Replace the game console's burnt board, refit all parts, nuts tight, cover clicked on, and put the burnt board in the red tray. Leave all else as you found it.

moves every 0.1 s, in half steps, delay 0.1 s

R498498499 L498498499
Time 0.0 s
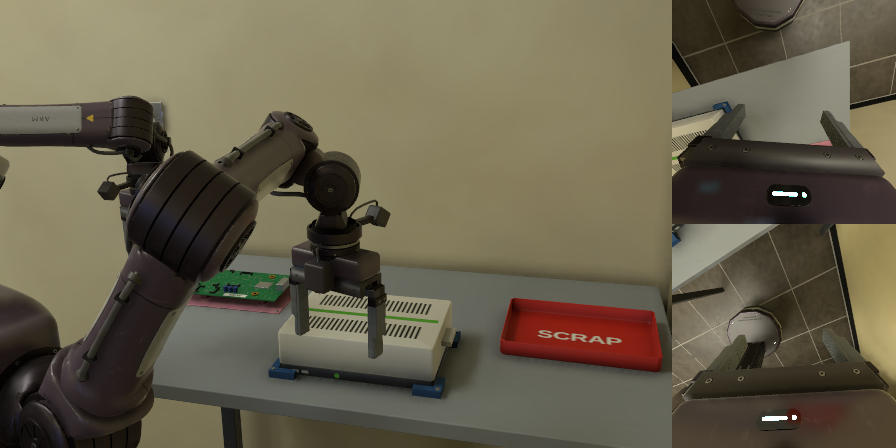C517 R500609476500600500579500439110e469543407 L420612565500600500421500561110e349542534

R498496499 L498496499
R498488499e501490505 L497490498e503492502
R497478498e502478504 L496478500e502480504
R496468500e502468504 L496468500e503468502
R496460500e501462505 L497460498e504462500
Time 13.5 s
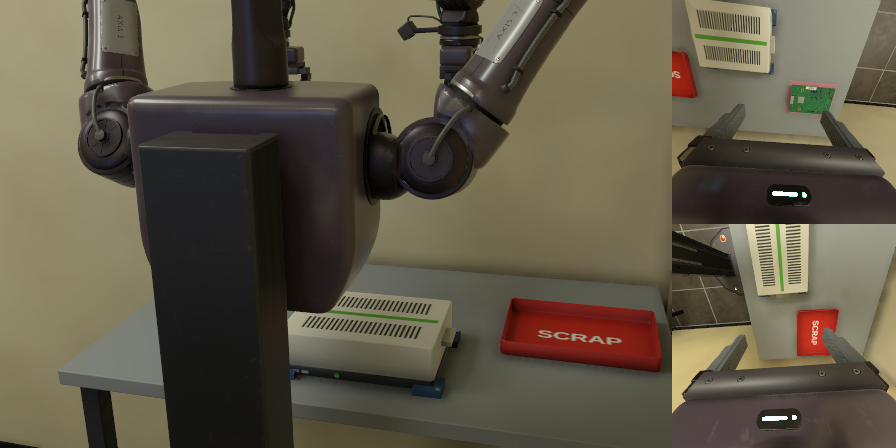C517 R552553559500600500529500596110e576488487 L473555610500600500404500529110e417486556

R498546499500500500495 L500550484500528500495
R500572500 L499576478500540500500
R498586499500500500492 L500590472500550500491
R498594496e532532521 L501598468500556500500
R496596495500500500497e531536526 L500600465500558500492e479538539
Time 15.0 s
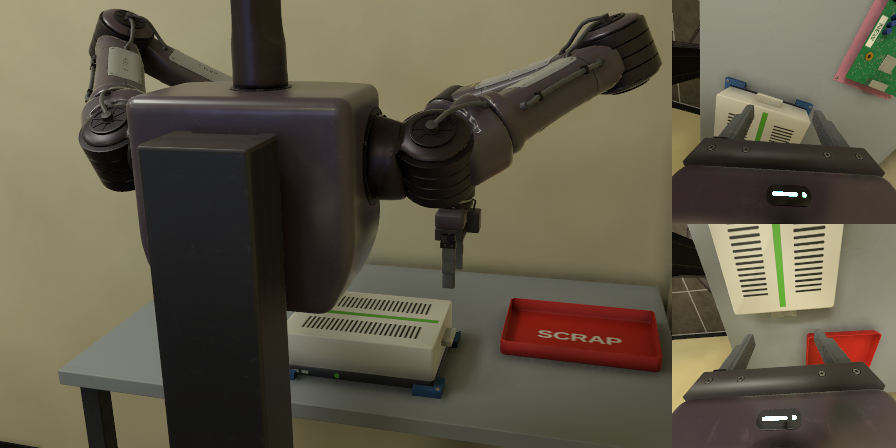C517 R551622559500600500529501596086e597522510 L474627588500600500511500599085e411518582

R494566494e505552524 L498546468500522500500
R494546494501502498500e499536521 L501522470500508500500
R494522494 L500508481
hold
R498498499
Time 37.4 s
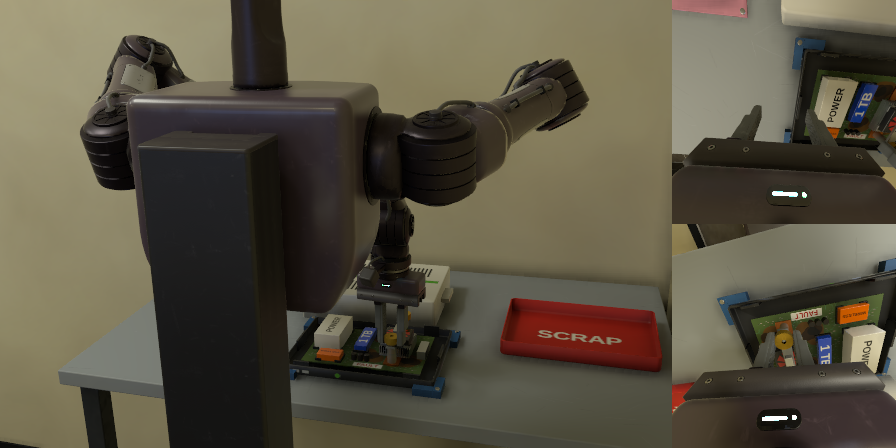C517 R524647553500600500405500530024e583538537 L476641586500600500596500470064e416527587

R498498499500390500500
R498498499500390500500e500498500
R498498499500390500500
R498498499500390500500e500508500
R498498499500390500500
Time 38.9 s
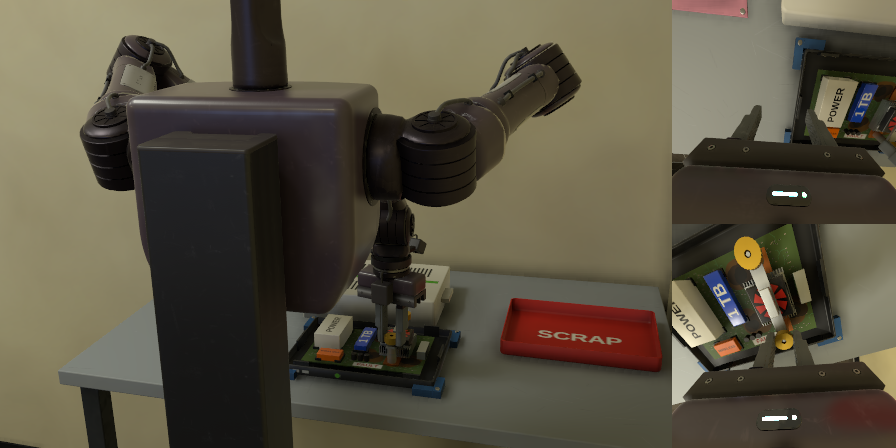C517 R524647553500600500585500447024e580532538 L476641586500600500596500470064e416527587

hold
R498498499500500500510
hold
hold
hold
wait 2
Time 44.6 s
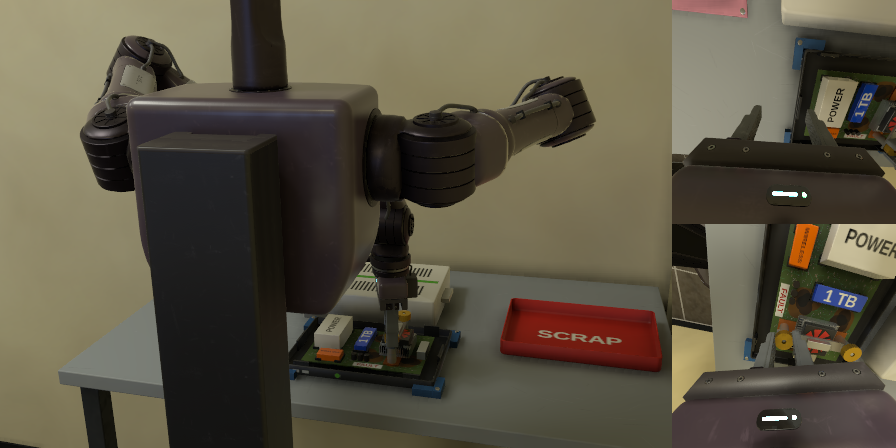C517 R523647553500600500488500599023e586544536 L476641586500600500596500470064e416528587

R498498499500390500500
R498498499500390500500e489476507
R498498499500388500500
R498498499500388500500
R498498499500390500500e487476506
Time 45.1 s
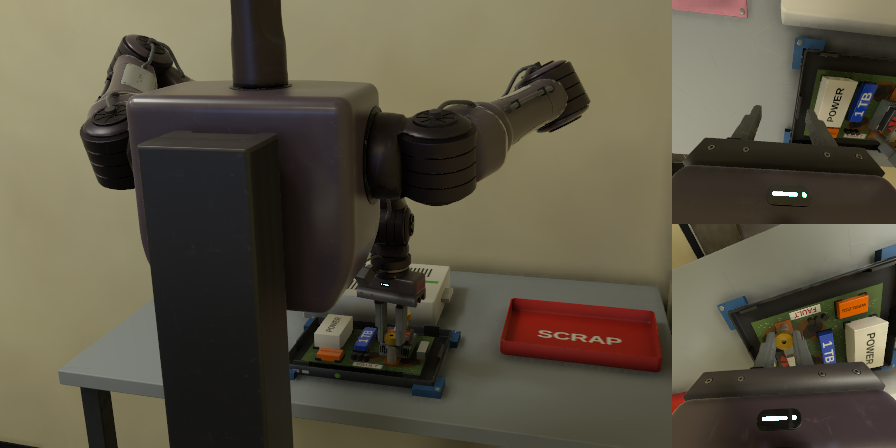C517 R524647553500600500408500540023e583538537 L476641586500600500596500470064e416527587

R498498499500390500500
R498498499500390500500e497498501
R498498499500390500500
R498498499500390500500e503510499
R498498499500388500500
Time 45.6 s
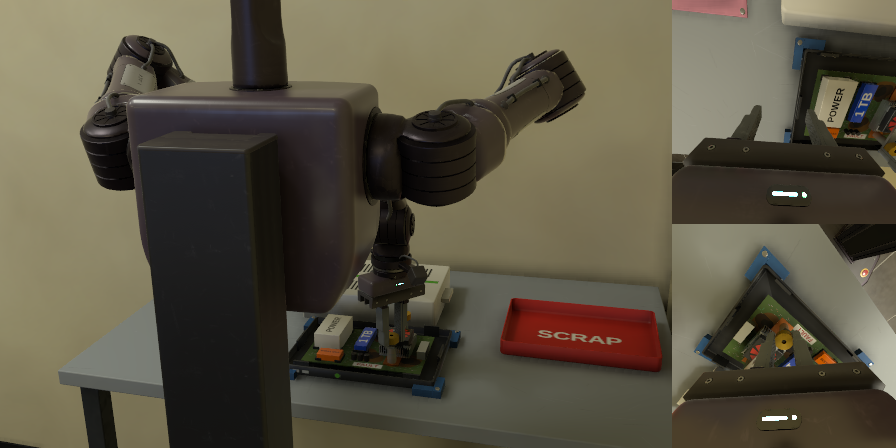C517 R524647553500600500419500441023e581534538 L476641586500600500595500470064e416527587

R498498499500388500500e500498500
R498498499500390500500e500506500
R498498499500390500500
R498498499500390500500e499500502
R498498499500390500500e503504499
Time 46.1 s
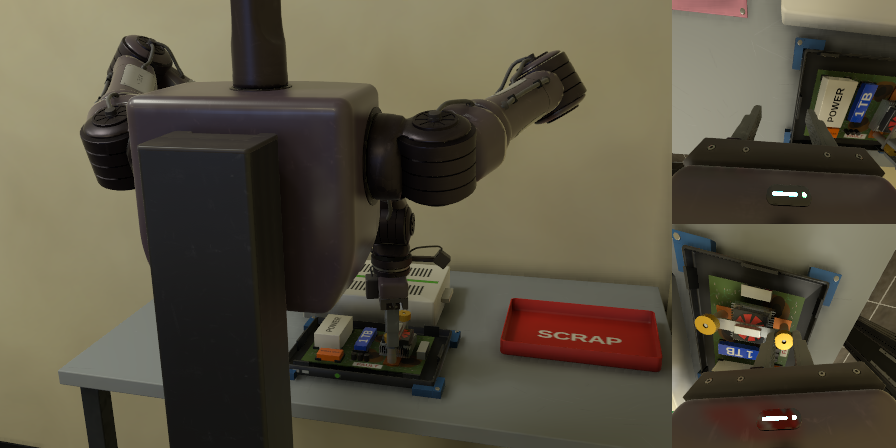C517 R524647553500600500511500401023e582535538 L476641586500600500596500470064e416527587

R497498498500390500500
R497498498500396500500
R498498499500436500500
R498498499500478500500
hold
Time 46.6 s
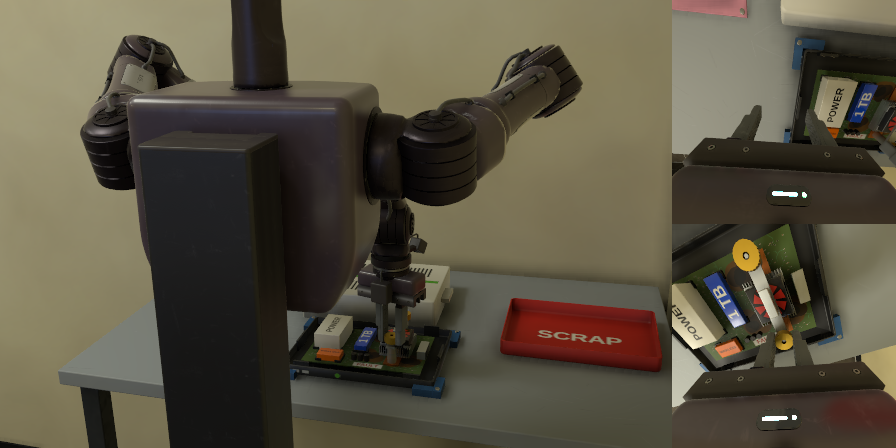C517 R524647553500600500585500447023e580533538 L476641586500600500596500470064e416527587

hold
R498498499500500500511
hold
hold
hold
R499500497500508500500
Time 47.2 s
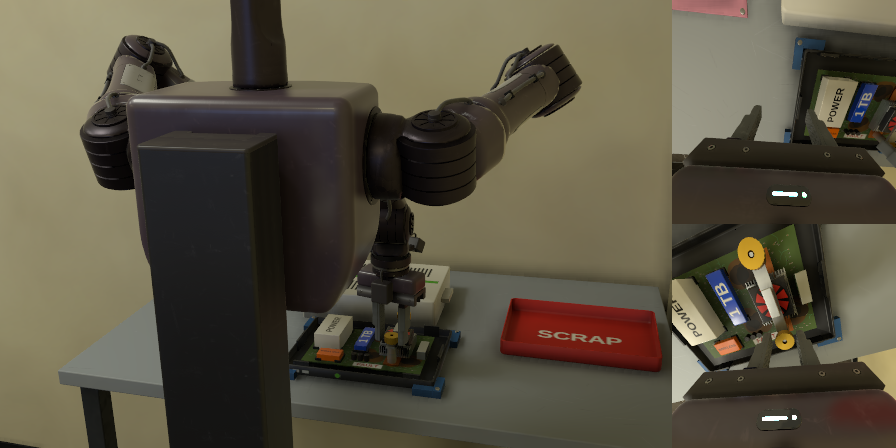C517 R523647554500600500586500448034e580533538 L476641586500600500596500470064e416527587

R500500496500546500500
R500500496500588500500
R499498497500606500500
R498498499500610500500
R500500500500612500500e510520494
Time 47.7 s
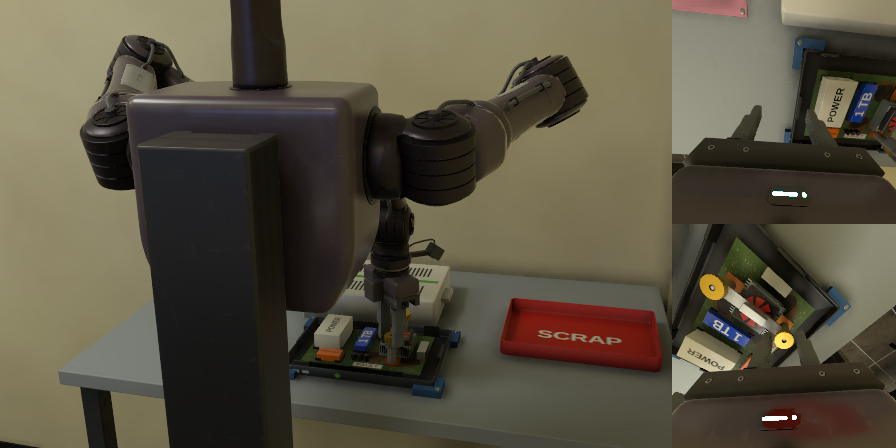C517 R523647553500600500537500407034e583537537 L476641586500600500596500470064e416527587

R501500498500610500500
R499498497500610500500
R499498497501610498500
R499500497501612498500e506518497
R499500497500612500500
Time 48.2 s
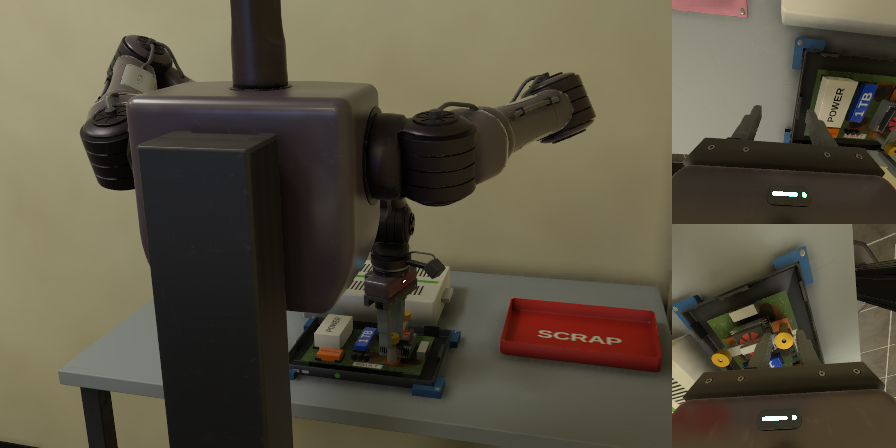C517 R523647553500600500438500422034e586543536 L476641586500600500596500470064e416527587

R499500497500610500500
R498498499500610500500
R499498497500610500500e504516498
R499500497500610500500
R500500500500610500500
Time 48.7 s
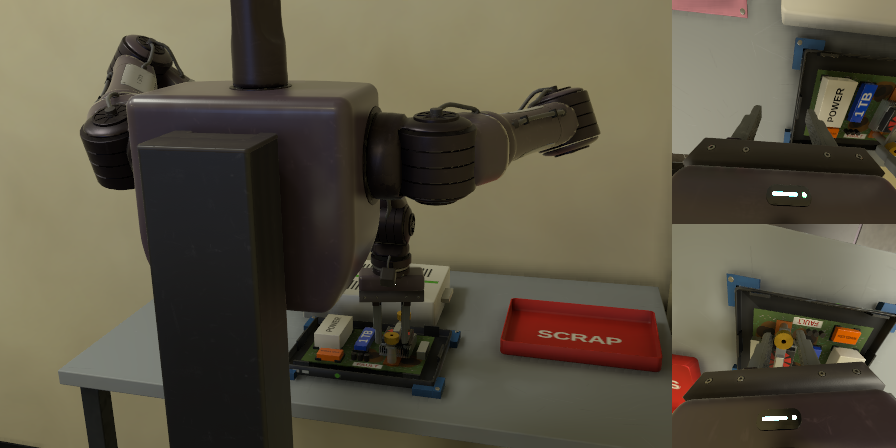C517 R523647553500600500401500515034e588548534 L476641586500600500596500470064e416527587

R499500497500610500500
R498498499500610500500e499500502
R498498499500610500500e496486507
R498498499500610500500
R499498497498610499500e500508500
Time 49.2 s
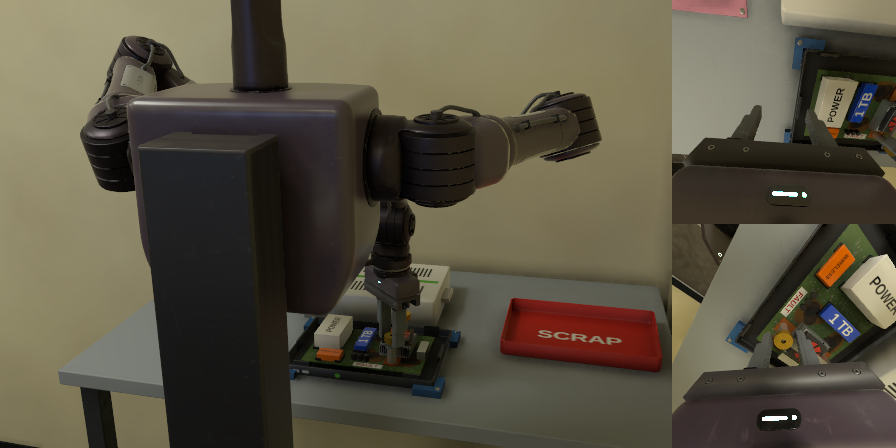C517 R523647554500600500463500593034e588550533 L476641586500600500595500470064e416528587

R500500496498610499500e494492506
R499500497500612500500
R498498499500612500500e501508498
R498498499500610500500e499498502
R499498497500610500500e496492502
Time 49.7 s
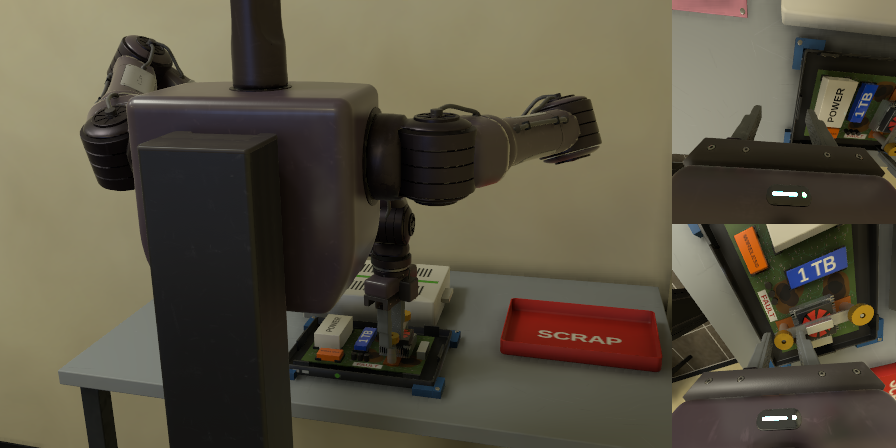C517 R523647553500600500562500578034e588551533 L476641586500600500595500470064e416527587

R499498497500610500500
R499500497500610500500
R501500498500604500500e502512497
R500498500500566500500
hold
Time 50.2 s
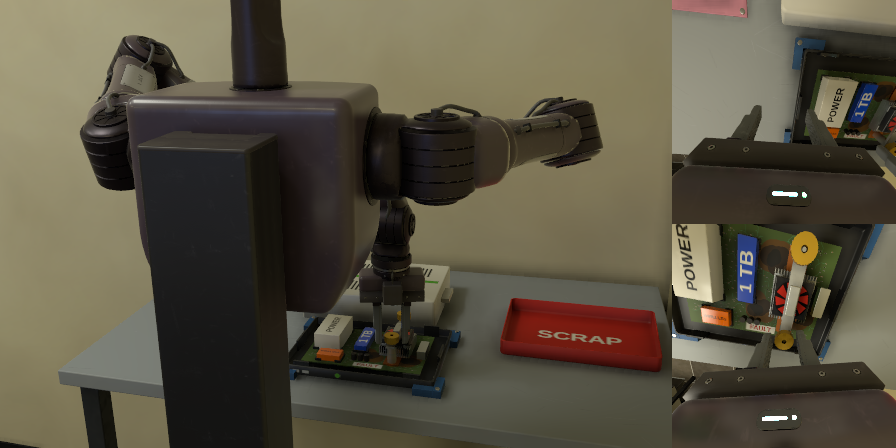C517 R524647553500600500600500492034e589552533 L476641586500600500595500470064e416527587

hold
R499500497500500500485
hold
hold
hold
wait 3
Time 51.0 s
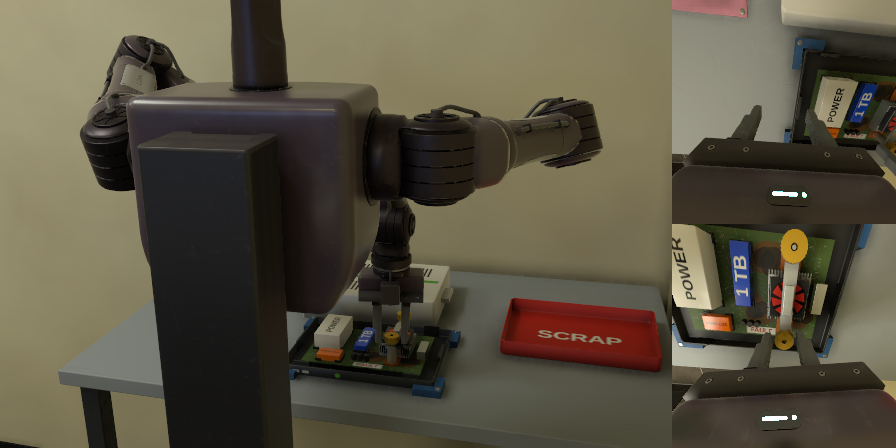C517 R523647553500600500599500488034e589552533 L476641586500600500596500470064e416527587

hold
R498498499500492500500
R498498499500452500494
R498498499500412500500
R498498499500394500500
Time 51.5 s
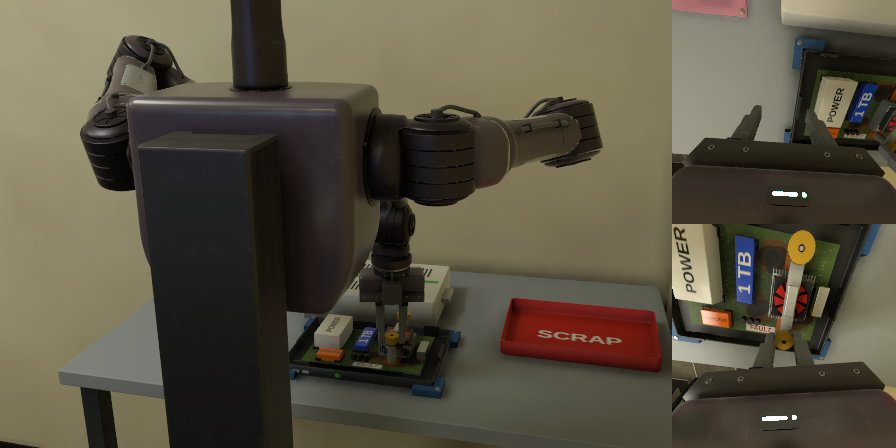C517 R524647553500600500600500503025e589552533 L476641586500600500596500470064e416527587

R498498499500390500500e492478509
R498498499500390500500
R498498499500390500500
R498498499502390501500e491482507
R498498499502390501500
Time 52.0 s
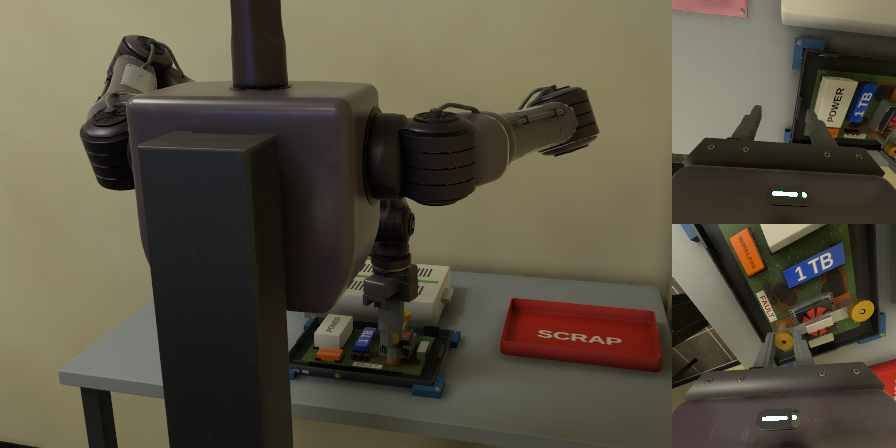C517 R524647553500600499549500587025e587547534 L476641586500600500596500470064e416527587

R498498499500388500500
R498498499500388500500e491480507
R498498499502390501500
R498498499502390501500e490478506
R498498499500390500500
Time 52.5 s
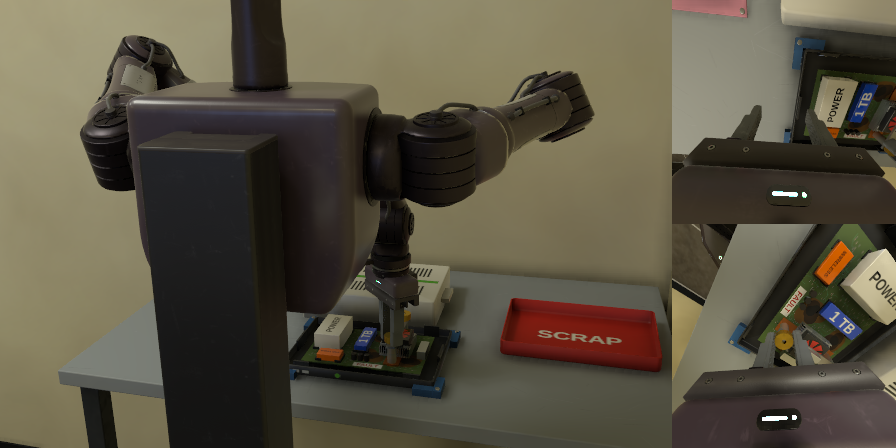C517 R524647553500600500449500586025e585542536 L476641586500600500595500470064e416527587

R498498499500390500500
R498498499500390500500e490478506
R498498499500390500500
R498498499499388502500
R498498499499388502500e501500498
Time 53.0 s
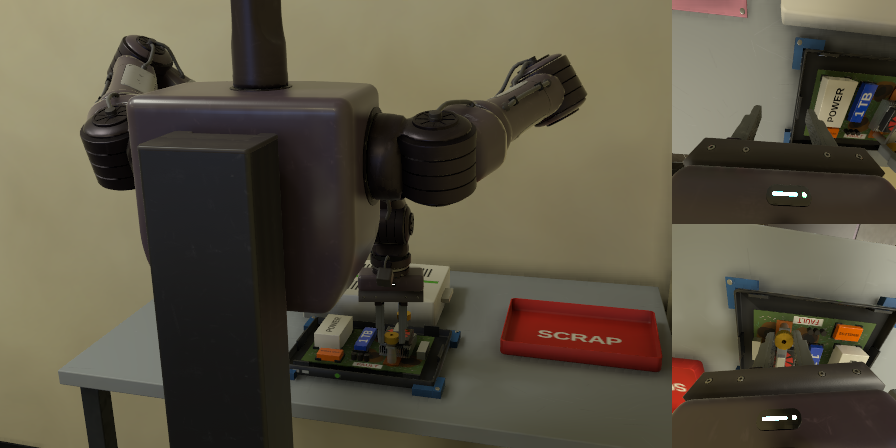C517 R524647553500600500400500499025e582536538 L476641586500600500596500470064e416527587

R498498499500390500500
R498498499500390500500e503500499
R498498499499390502500
R498498499499390502500e497494501
R498498499500390500500e503506499
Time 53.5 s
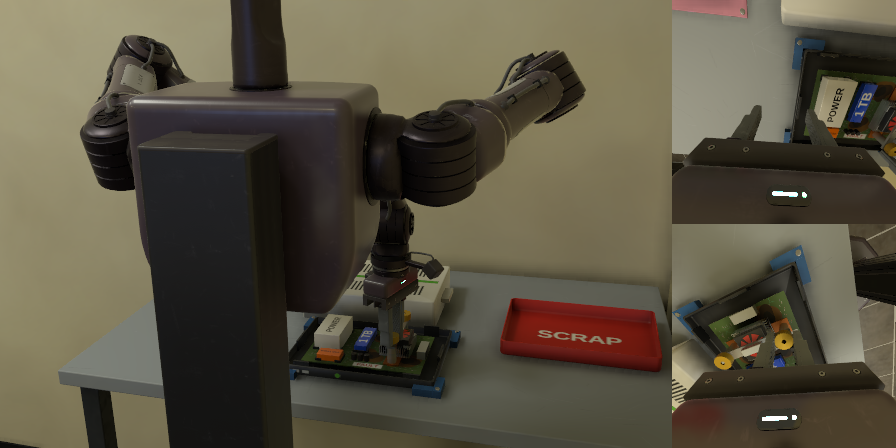C517 R524647553500600500451500413025e581534538 L476641586500600500596500470064e416527587

R498498499500390500500
R498498499499390502500e497496501
R498498499500388500500e500506500
R498498499500388500500
R498498499500398500500
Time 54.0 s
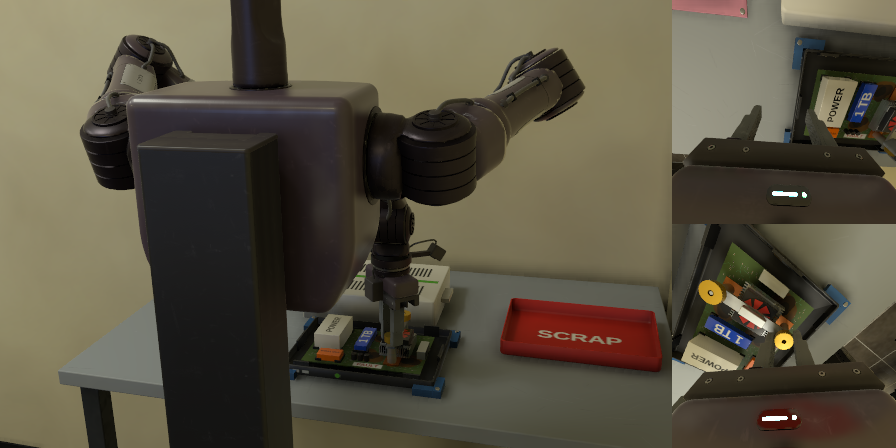C517 R524647553500600500551500414025e582534538 L476641586500600500596500470064e416527587

R498498499500436500500
hold
R498498499500496500500
hold
hold
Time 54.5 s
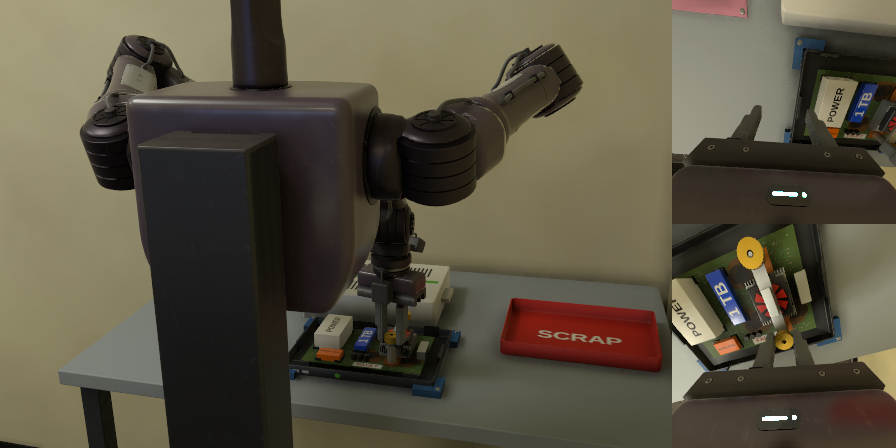C517 R524647553500600500586500449025e581533538 L476641586500600500596500470064e416527587

R498498499500500500510
R498498499500500500509
hold
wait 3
R500500496500508500500
R500500496500542500500
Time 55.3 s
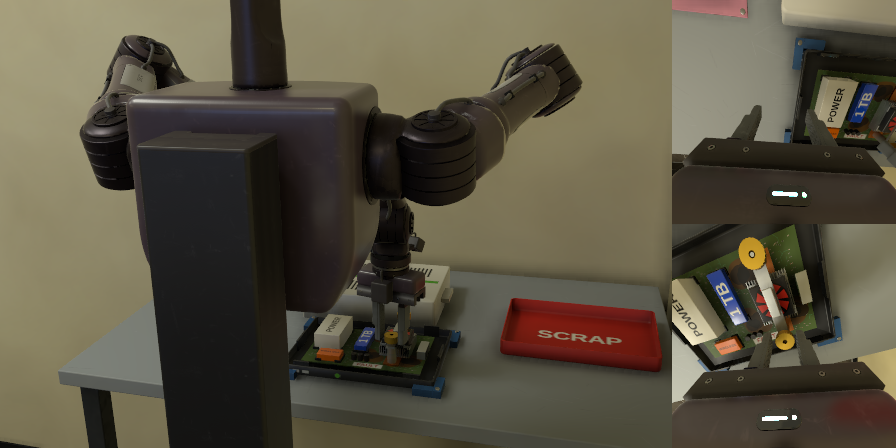C517 R523647554500600500586500449034e580533538 L476641586500600500596500470064e416527587

R499500497500580500500
R501498498500596500500
R498498499500600500500
R499500497500600500500
R499500497500600500500e506516497
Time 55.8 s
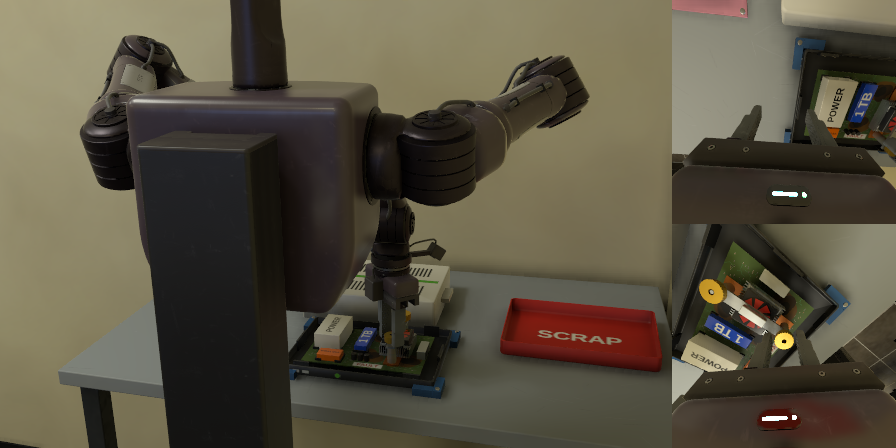C517 R523647553500600500533500406034e583537537 L476641586500600500596500470064e416527587

R500498500500600500500
R501498498500600500500
R499500497500600500500
R499500497500600500500
R498498499500600500500
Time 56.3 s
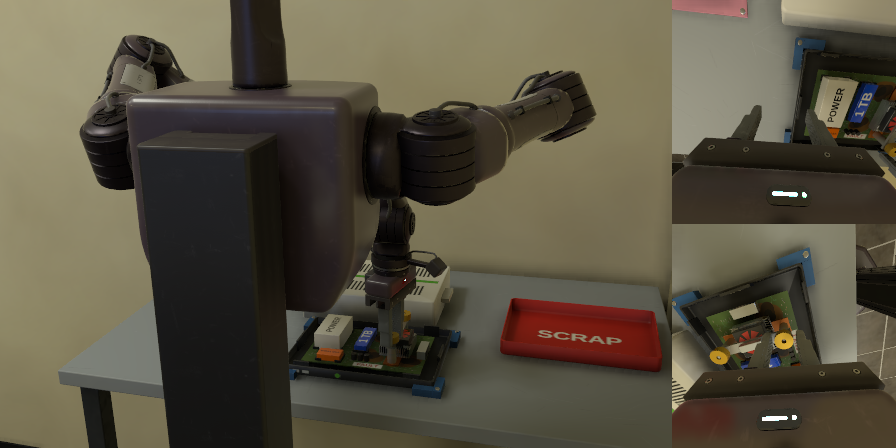C517 R524647553500600500443500418034e586543535 L476641586500600500596500470064e416527587

R499498497500594500500e501514498
R499500497500558500500
R498498499501520498500
R498498499
R498500499500500500485
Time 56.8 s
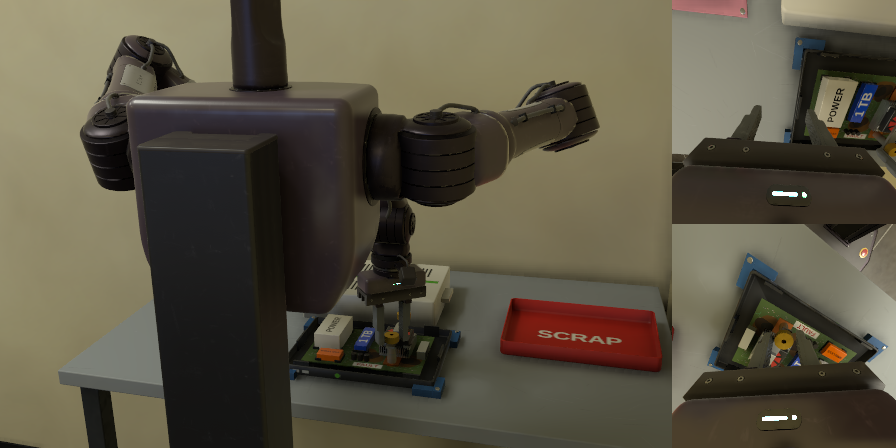C517 R523647553500600500405500469034e587546535 L476641586500600500596500470064e416527587

hold
hold
R501498498
R499498497
hold
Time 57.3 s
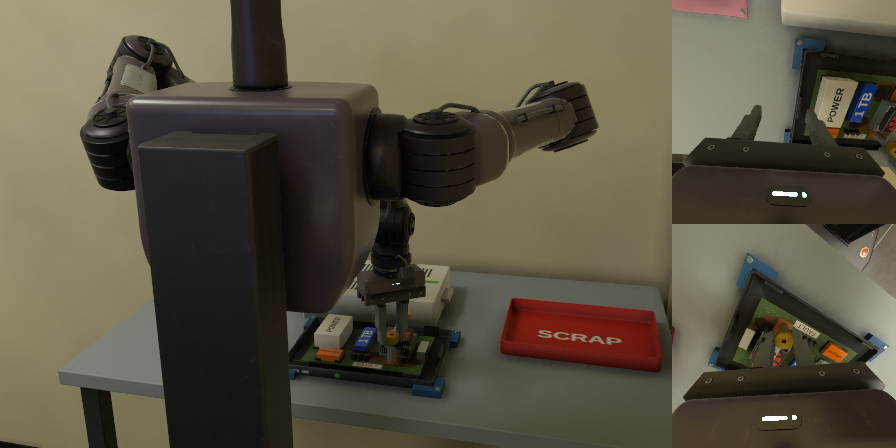C517 R523647553500600500405500469025e587546535 L476641586500600500596500470064e416527587

R499498497500492500500
R499498497500458500500
R499498497500420500500
R499498497500402500500
R499498497500400500500e491478507
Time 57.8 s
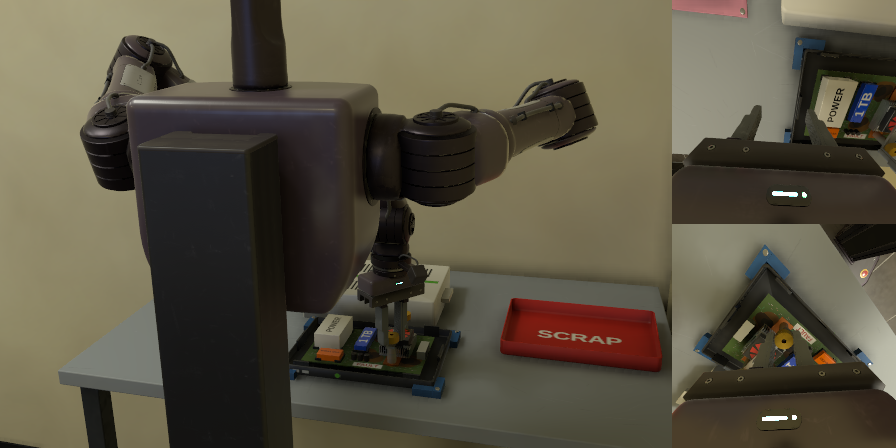C517 R523647553500600500419500441025e586545535 L476641586500600500596500470064e416527587

R499498497500400500500
R499498497500400500500
R499498497500400500500
R501498498500400500500e490476506
R501498498500400500500
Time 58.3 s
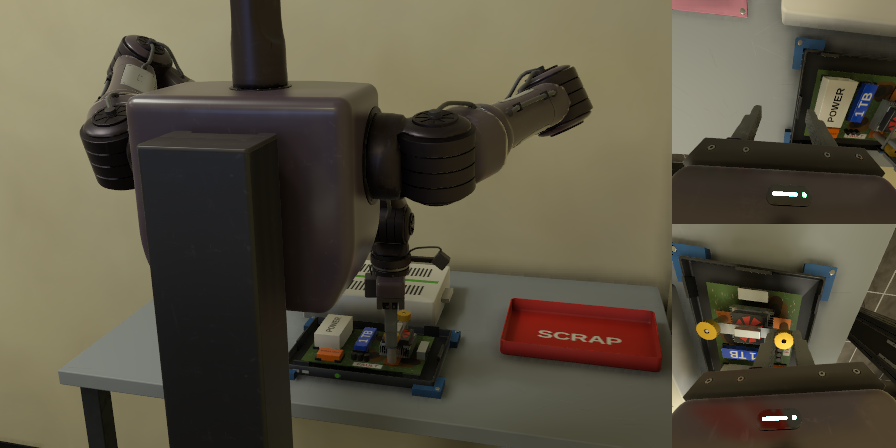C517 R523647553500600500501500400025e584540536 L476641586500600500596500470064e416527587

R500498500500400500500
R500498500500400500500
R500498500500406500500
R500494500500442500500
R498492499500480500500
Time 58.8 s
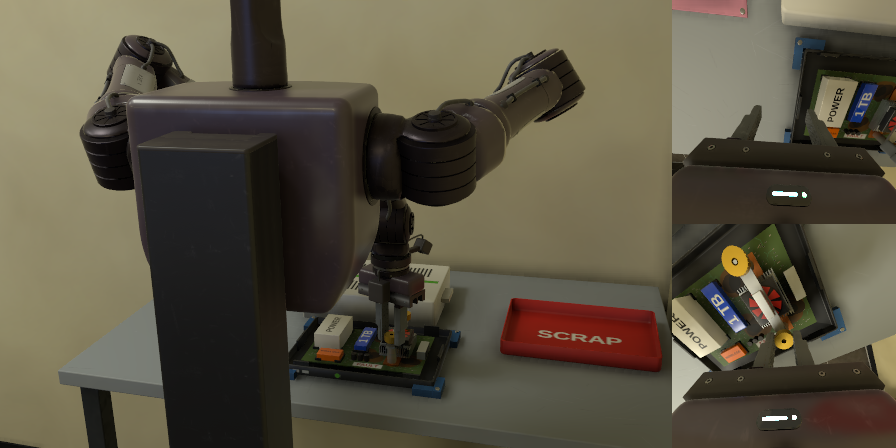C517 R523647553500600500581500441025e581534538 L476641586500600500595500470064e416527587

hold
hold
hold
R504476498502506501500
R511458493502516501500
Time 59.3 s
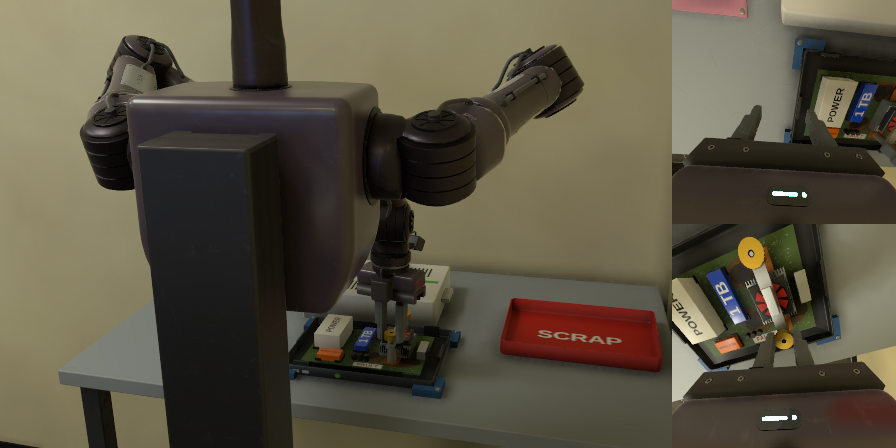C517 R523645553500600499585500448025e581533538 L476641586500600500596500470064e416527587

R537468480500546500500e534482458
R562486467498578499500e555504439
R575494460500594500500e577540413
R580498459500600500500e581558395
R582500460500602500500e563546391
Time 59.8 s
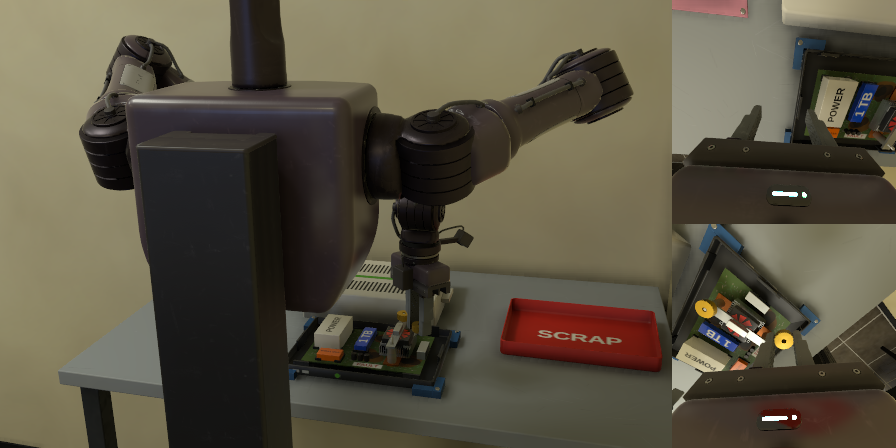C517 R537640547499600500539500408025e594533523 L476641586500600500596500470064e416527587

R580500459499602497500
R577498460499602497500
R576498462501600498500
R576500462500600500500
R575504463500602500500
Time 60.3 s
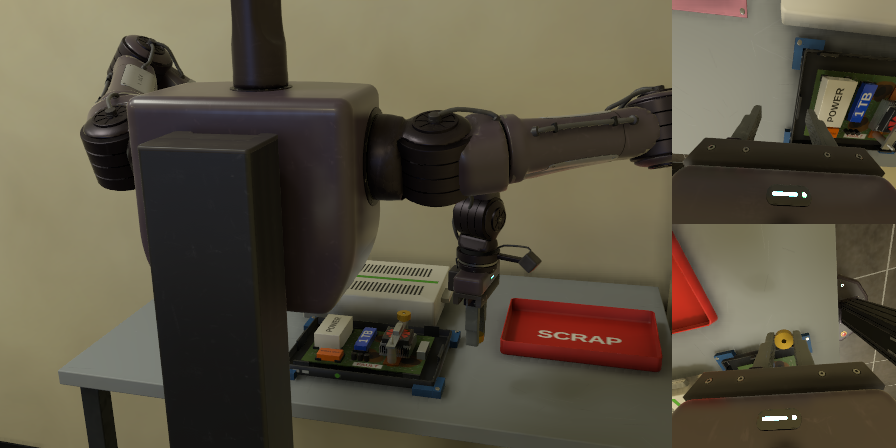C517 R559640536500600500447500415025e607543490 L476641586500600500596500470064e416527587

R563516468498602499500
R548532475498600499500
R529552487499600497500
R511566493501598498500
R502566497501586498500
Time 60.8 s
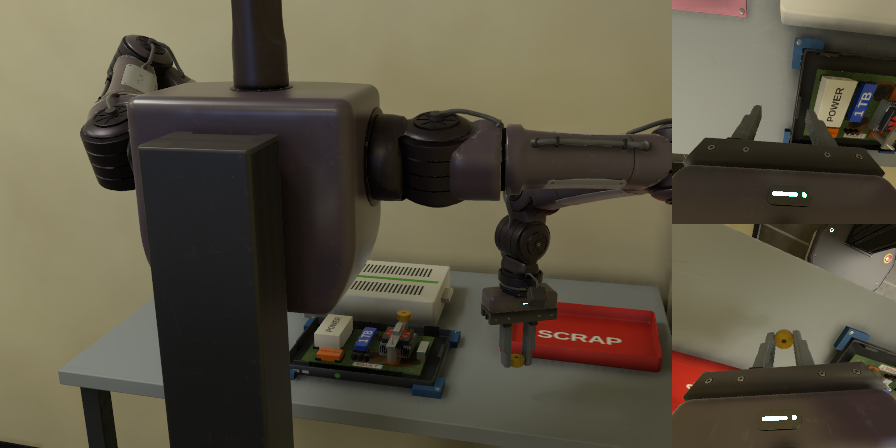C517 R573649529500600500400500496025e607550471 L476641586500600500595500470064e416527587

R499560497500572500500e503512523
R498546499502542501500
R497530498502516501513
R498514499501504498500
hold
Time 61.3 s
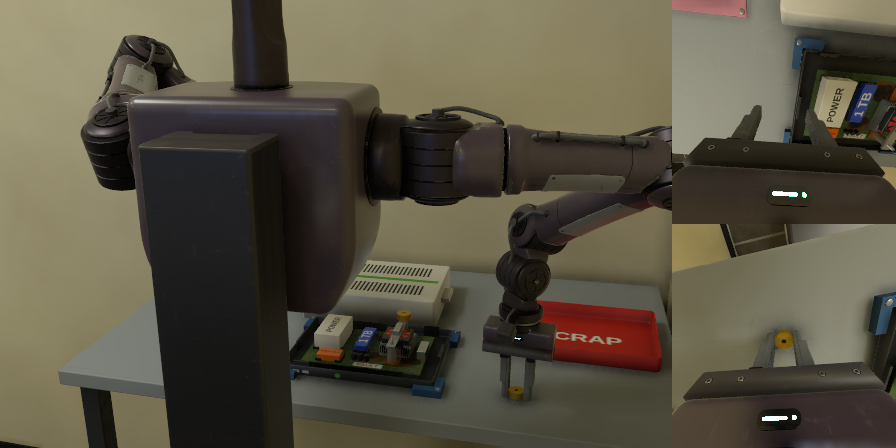C517 R574662529500600500408500539025e607553476 L476641586500600500596500470064e416527587

hold
hold
hold
hold
hold
hold
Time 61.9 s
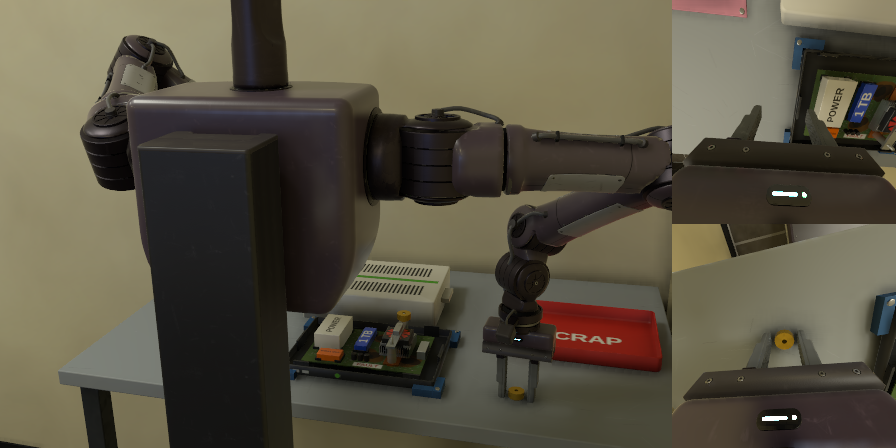C517 R574663529500600500408500539037e607553476 L476641586500600500595500470064e416527587

hold
R496474500
R496446500500500500500
R494424503500506500500
R489416507500518500500
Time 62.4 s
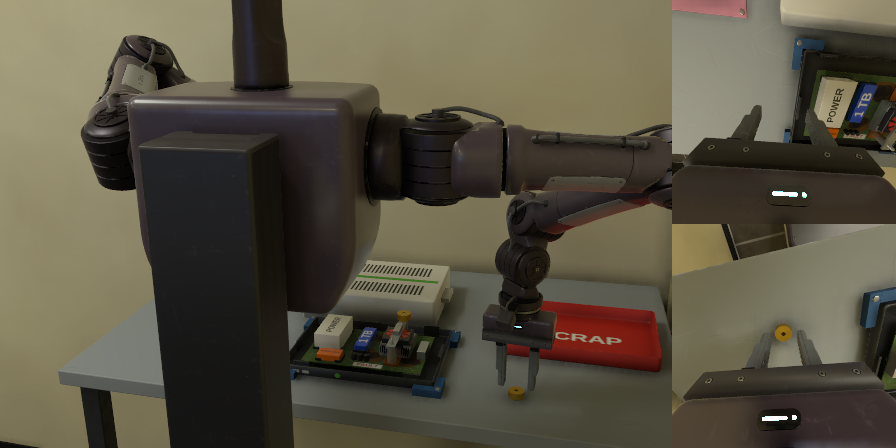C517 R573655529500600500408500540038e607552473 L476641586500600500596500470064e416527587

R475428527500550500500
R459450546498580499500
R450474557498596499500
R446490559500602500500e499488604
R446498556500604500500e491488602 Le504500500
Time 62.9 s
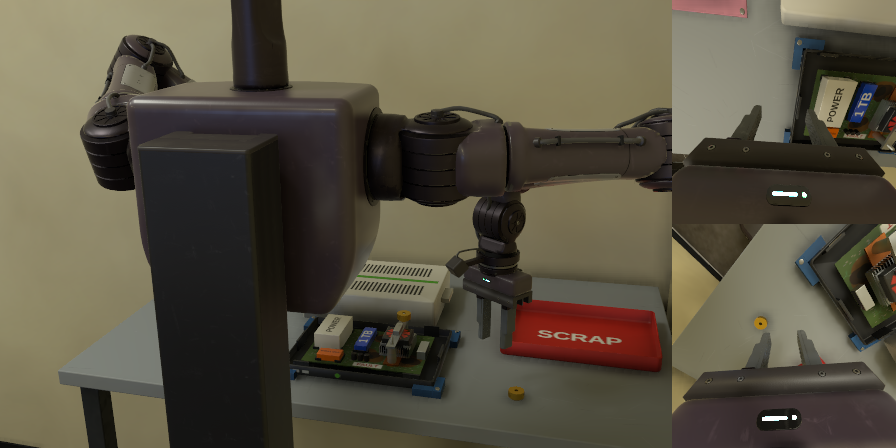C517 R565641540500600500450500587038e608550483 L476641586500600500596500470064e416527587

R446498556500608500500e483496599
R446498556500610500500e476502591
R445498558500608500500e470492594 Le502502501
R445500561500608500500e465490591 Le502504501
R445498561500608500500e460490583
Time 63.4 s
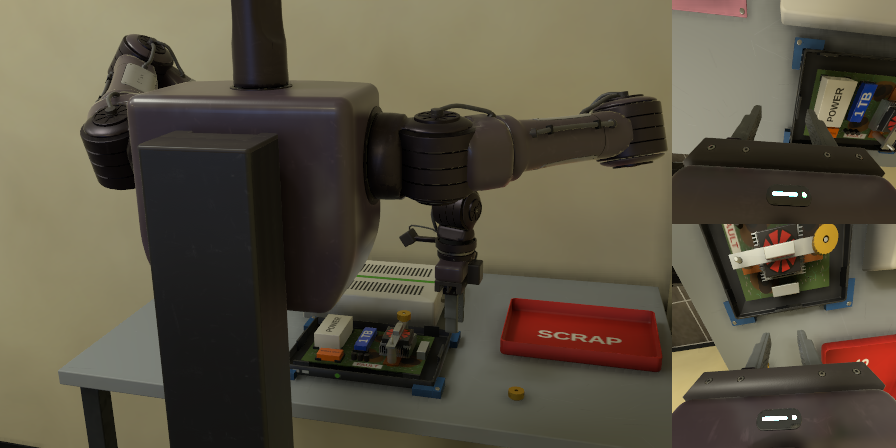C517 R550641557500600500547500588038e603547509 L476641586500600500595500470064e416527587

R444498560502608501500e458492575
R447498557501608498500e455498571
R450498554500598500500e452496565
R453500549500584500500e452494558
R465504540500554500500e464502541
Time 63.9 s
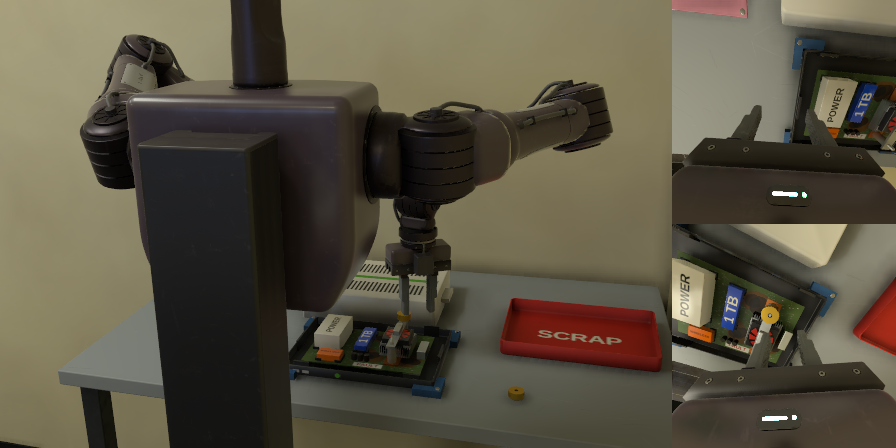C517 R536642573500600499599500512038e591545530 L476641586500600500595500470064e416527587

R474506529502524501500
R486504512
hold
hold
hold
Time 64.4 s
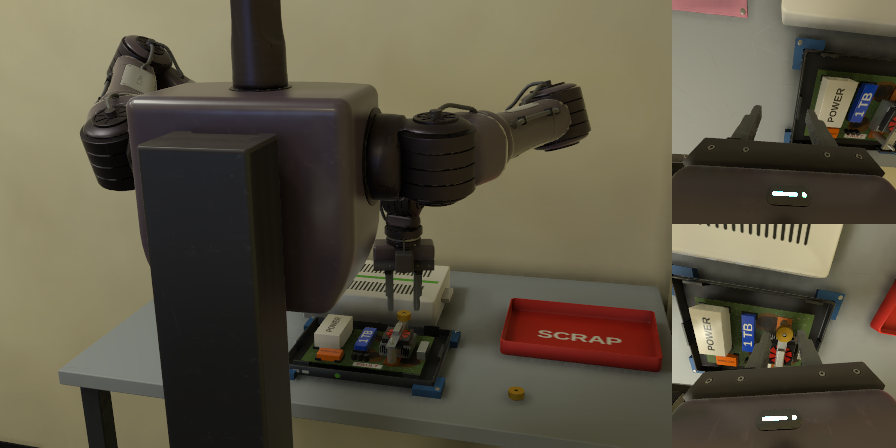C517 R531642578500600500600500494038e585546536 L476641586500600500596500470064e416527587

hold
R501504498500514500500
R501508498500528500500
R499512497500538500500
R499514497500540500500
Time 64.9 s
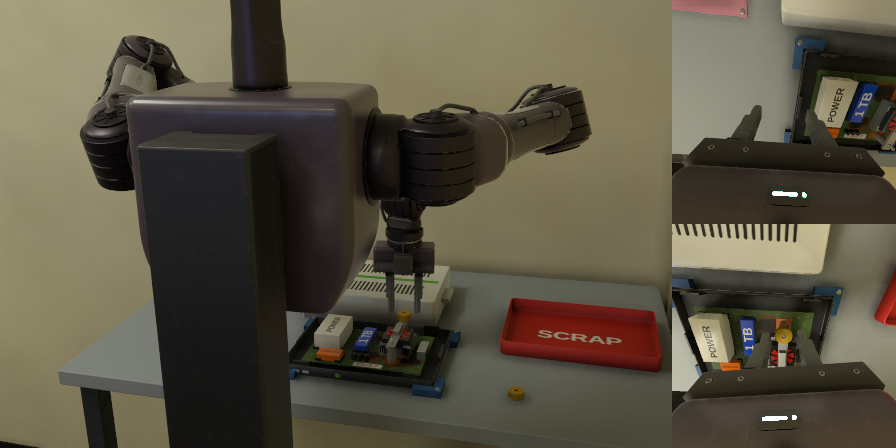C517 R531644578500600500598500480038e585547536 L476641586500600500596500470064e416527587

R499516497500526500500
R499518497501512498477
R499512497
R499504497500500500500
hold
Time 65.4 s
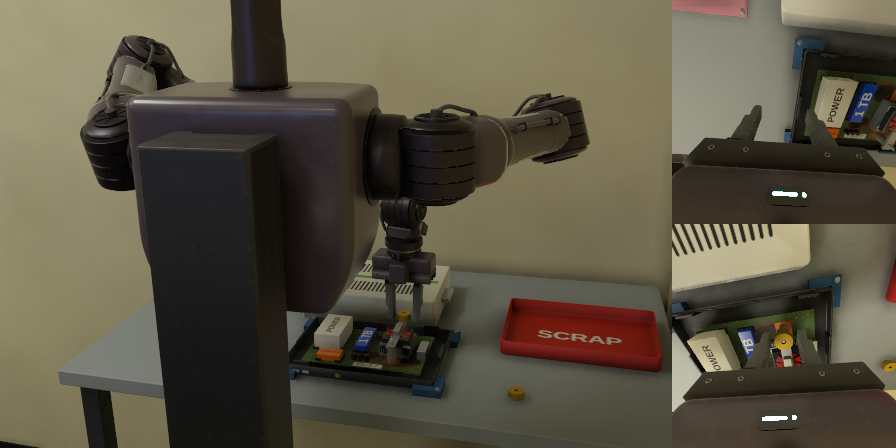C517 R531648578500600500593500463036e585551537 L476641586500600500596500470064e416527587

hold
hold
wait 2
R499498497500454500500e495486509
R499498497500408500500
R499498497500390500500
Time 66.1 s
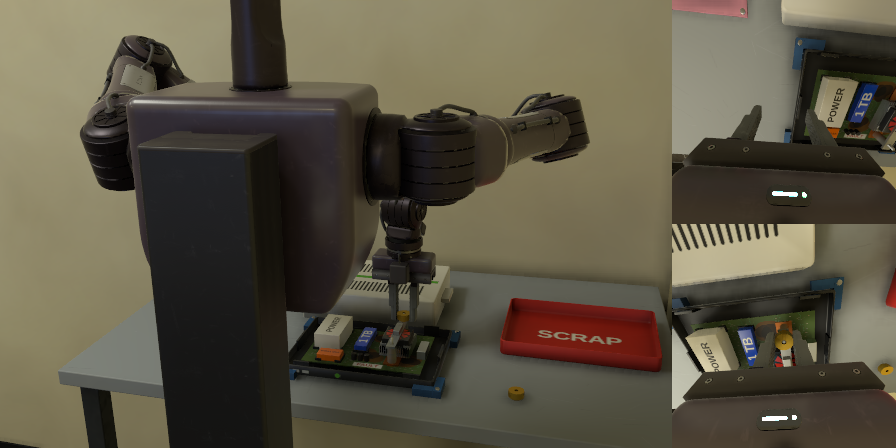C517 R531648578500600500597500476024e585550537 L476641586500600500596500470064e416527587

R501498498500388500500e490474508
R501498498500388500500
R501498498500390500500
R501498498500390500500e489472507
R501498498500392500500
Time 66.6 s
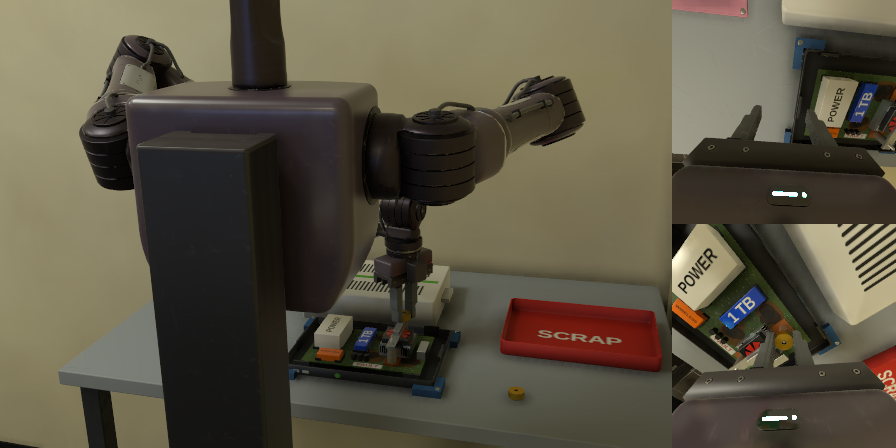C517 R531648578500600500569500572024e583544538 L476641586500600500596500470064e416527587

R501498498500390500500
R501498498500390500500e486474508
R501498498500390500500
R501498498500390500500
R501498498500390500500
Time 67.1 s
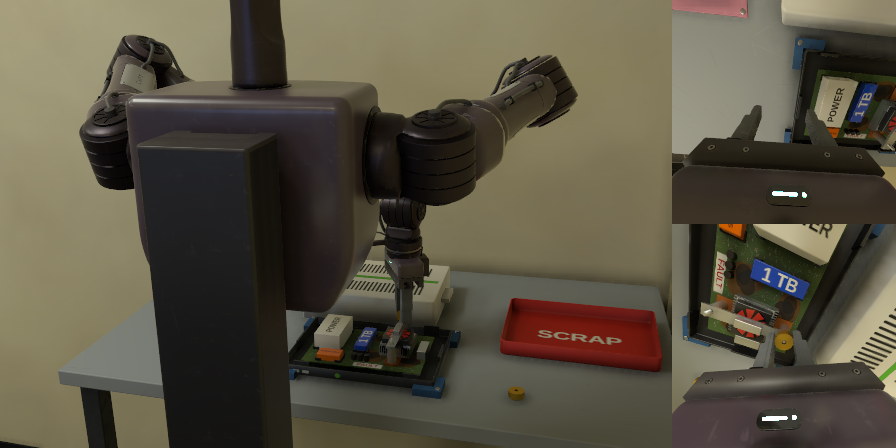C517 R531648578500600500473500596024e579536540 L476641586500600500596500470064e416527587

R501498498500390500500e491488504
R501498498500390500500e503506499
R501498498500390500500
R501498498500390500500e499502502
R500498500500390500500
